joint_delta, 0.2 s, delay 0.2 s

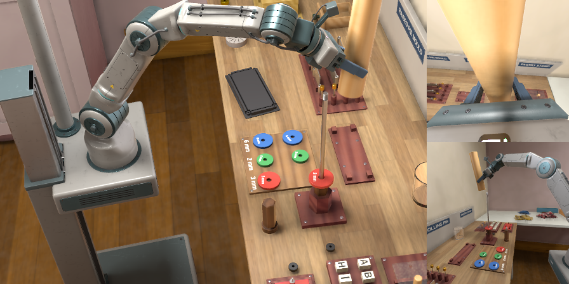R joints 32 26 -7 53 34 59 132, 667 -333 522, 78 -6 -62, 1 -99 12, 59. Torso joints 573. Base. Camera 189 -1505 1520, 8 71 -70, 98 -19 -8

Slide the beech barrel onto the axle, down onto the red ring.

R559399516688610395446489 B500500500
